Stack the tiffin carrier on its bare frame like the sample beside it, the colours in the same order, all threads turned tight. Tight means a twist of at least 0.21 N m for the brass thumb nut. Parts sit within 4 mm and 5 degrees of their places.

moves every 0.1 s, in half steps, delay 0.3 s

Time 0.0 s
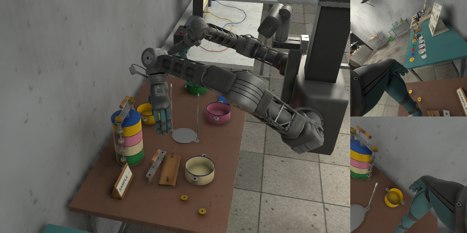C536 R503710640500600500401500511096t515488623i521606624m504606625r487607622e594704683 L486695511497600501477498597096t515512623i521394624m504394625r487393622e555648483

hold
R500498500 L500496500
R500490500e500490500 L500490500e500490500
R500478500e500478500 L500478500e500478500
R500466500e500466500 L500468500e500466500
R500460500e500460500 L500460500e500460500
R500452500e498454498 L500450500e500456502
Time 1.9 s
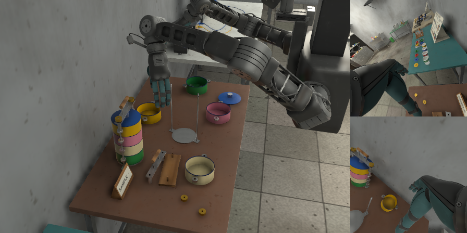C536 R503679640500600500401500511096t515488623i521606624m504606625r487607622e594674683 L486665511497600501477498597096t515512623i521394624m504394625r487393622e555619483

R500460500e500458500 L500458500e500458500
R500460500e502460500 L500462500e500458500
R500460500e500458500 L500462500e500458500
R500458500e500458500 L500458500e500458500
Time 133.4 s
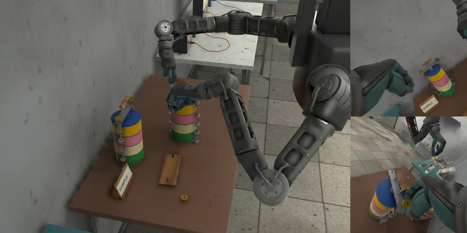C536 R497710614500600500516500401020t515527624i524562626m506562625r490543556e575663660 L502688526460591509586540468000t515459624i524450625m506450625r490459560e568700439

L512530606504514503500e484516568
L512530606504512503500e488516569
L510530605504512501500
L510530603504514501500
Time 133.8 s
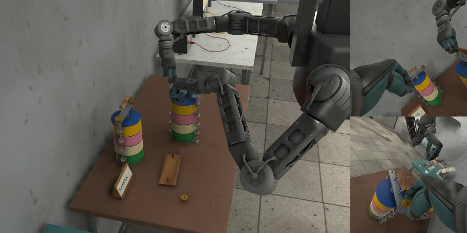C536 R497710614500600500516500401020t515527624i524562626m506562625r490543556e575663660 L505695548461591515582542460000t515459624i524450625m506450625r490459560e564704454

L510532603504514503500
L511534599504514503500
L511540591502512500500
L508554572502508500500e507508542
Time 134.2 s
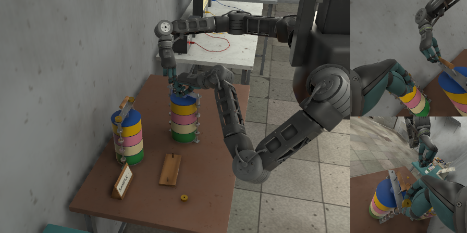C536 R497710614500600500516500401020t515527624i524562626m506562625r490543556e575663660 L507701571462590521577543453000t515459624i524450625m506450625r490459560e563706469

L505564552502506500500e512510524
L503564527502504500500e515514509
L502552513
L499530504
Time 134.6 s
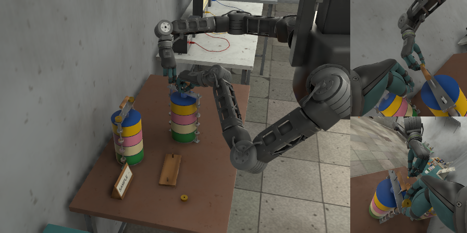C536 R497710614500600500516500401020t515527624i524562626m506562625r490543556e575663660 L509711589463589525573545448000t515459624i524450625m506450625r490459560e564708479

hold
L500500500
hold
L500502498
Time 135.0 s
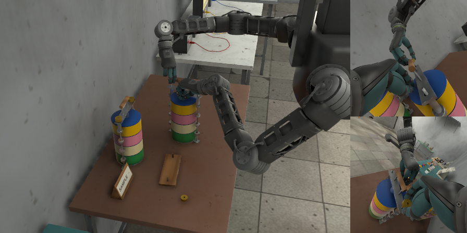C536 R497710614500600500516500401020t515527624i524562626m506562625r490543556e575663660 L510720591463589526572545448000t515459624i524450625m506450625r490459560e566710479

L500508500
L500512500
L500510500
hold
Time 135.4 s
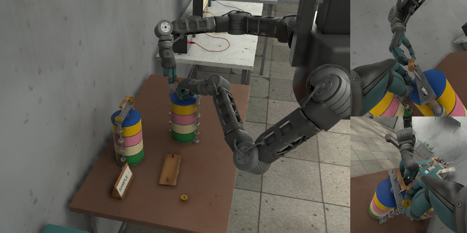C536 R497710614500600500516500401020t515527624i524562626m506562625r490543556e575663660 L510720591463589526572545448000t515459624i524450625m506450625r490459560e566710479

hold
hold
hold
R498502500t500515496i499492497
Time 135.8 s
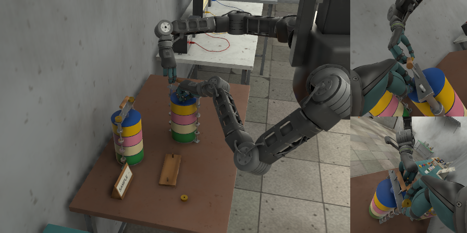C536 R497710614500600500516500401020t515527624i524562626m506562625r490543556e575663660 L510722591463589526572545448000t515459624i524450625m506450625r490459560e567710479

R498504500
R500508500
R500512500
R500512500
R500510500
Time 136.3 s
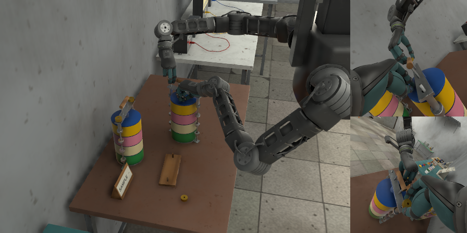C536 R497710614500600500516500401020t514527624i524562625m506562625r490543556e575663660 L510722591463589526572545448000t515459624i524450625m506450625r490459560e567710479

R500508500t503515496
R500506500
R500506500
R500506500
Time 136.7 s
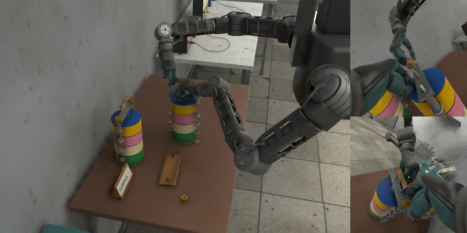C536 R497713614500600500516500401020t514528624i524562625m506562625r490543556e575664659 L510722591463589526572545448000t515459624i524450625m506450625r490459560e567710479

R500506500
R500504500
hold
R500502500
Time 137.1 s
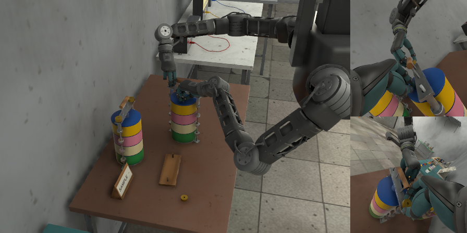C536 R497714614500600500516500401020t515528624i524562625m506562625r490543556e575665659 L510722591463589526572545448000t515459624i524450625m506450625r490459560e567710479

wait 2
L500502500
L502506498
L504512499
L505514497
L505518497t502483493i497510496m499509495
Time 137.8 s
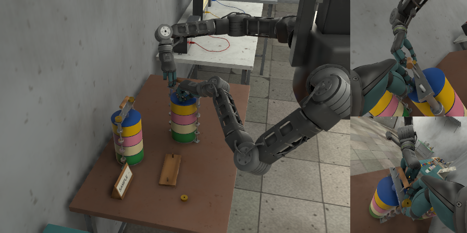C536 R497714614500600500516500401020t515528624i524562625m506562625r490543556e575665659 L510722591463589526572545448000t515458624i524450625m506450625r490459560e567711479

L505520497t504471485i495517492m498516490r500500499
L503520496t506468480i494520490m497518488r500499498
L502520498498500500500r500499497
R500502500 L502522498
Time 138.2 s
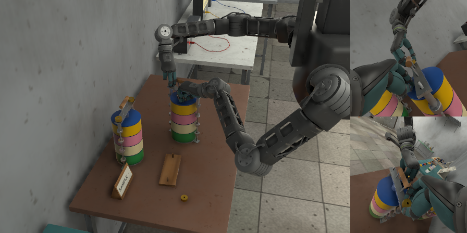C536 R497715614500600500516500401020t515528624i524562625m507562625r490543556e575665659 L511723591463589527572546448000t515453622i524449625m506450625r490459560e568711478

Lr500499498
Lt504471482m497517489
Lr500499499
hold
R500502500500508500500t501516496m499493497
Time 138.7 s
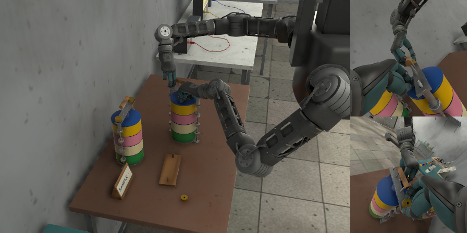C536 R497715614500600500516500401020t515528624i524563625m507562625r490543556e575665659 L511723591462588527572547448000t516452622i524450625m507451624r490457556e568712478

R502502502500542500500t502517495i498491497 L505526497t504475484i495517492m498514491r500499498
R502502502500578500500i498490497m499493497e557492548 Lt502482490i496513495m498511494
R504502503500594500500 L505528497t501490494i498509496m498507496r500499498
R502502502500596500500 Lt501486493i498512495m497508496
R502502502500592500500 L502528498t503473484i494518491m496515491r500500501
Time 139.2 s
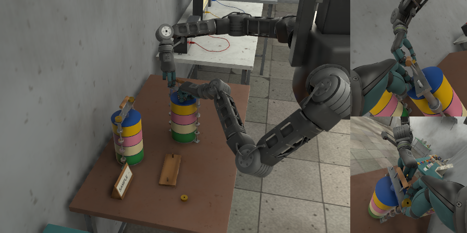C536 R497715614500600501496501400019t515528624i524563625m506562625r490543556e581664664 L511723591462588528571547448000t515452622i523449626m506451624r489456555e569712477

R504500501500586500500 L505530497t504471482i493519490m500515490
R504500501500580502500e529480519 L505530497t504475484
R502502500500578502500e520494512 Li494522489
R502502500500578500500e508524499 Lt504476485i494522489m499508495r500501500
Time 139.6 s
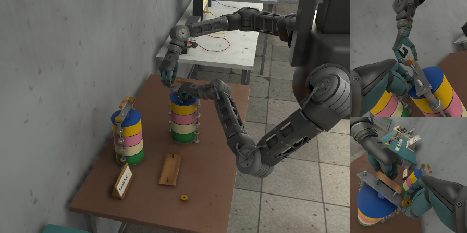C536 R497715614501600501434501425019t516529624i525563626m505561625r490543556e592661672 L511724591462588528571547448000t516448620i524448626m505455623r490456555e569712477

R502502500500584500500
R502500500500582500500
R502500500500552502500 Lt502484490i495517493m499503499r500499498
R502500500500520500500 Lt501491494i497512495m499500501
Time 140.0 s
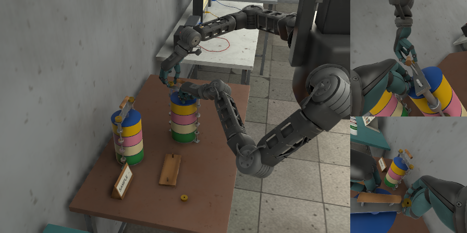C536 R497715614501600501404501472019t515529624i524563626m505561625r490543556e594664673 L511724591462588528571547448000t516447619i525448626m505460619r490457555e569712477

R502500500500504500500 L501530496t500499498i500509497m499496504r500499498
Lt499507501i502506498m499491506r500499498
Lt499511503i499503499m500491506r500500501
R502500500500498500500t501512497i499493498m500496498 Lt498510503r500501503
